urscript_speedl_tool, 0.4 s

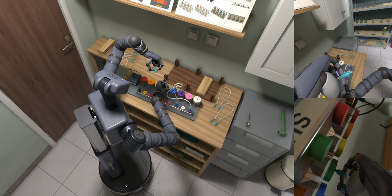R 132 1220 1007, 82 19 54, -53 -10 84, 1, tips 18 35 105, 19 57 107, 6 45 63, -10 43 56, -22 42 51. L 30 877 828, 8 90 -42, -98 0 -18, 1, tips 18 -35 106, 20 -57 107, 6 -45 63, -10 -43 56, -22 -42 51. Base. Camera 2204, -2 81 58, 100 3 0

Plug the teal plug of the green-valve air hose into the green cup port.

speedl(in_tool([0.012, -0.002, 0.004, 0.00, 0.00, 0.00]), a=5) # right
rq_move(255) # right
set_thumb([0.000, 0.000, 0.000]) # right
set_index([0.000, 0.000, 0.000]) # right
set_middle([0.000, 0.000, 0.000]) # right
set_ring([0.000, 0.000, 0.000]) # right
set_little([0.000, 0.000, 0.000]) # right
speedl(in_tool([0.000, 0.000, 0.000, 0.00, 0.00, 0.00]), a=5) # left
rq_move(255) # left
set_thumb([0.000, 0.000, 0.000]) # left
set_index([0.000, 0.000, 0.000]) # left
set_middle([0.000, 0.000, 0.000]) # left
set_ring([0.000, 0.000, 0.000]) # left
set_little([0.000, 0.000, 0.000]) # left
set_base([0.000, 0.000, 0.000])
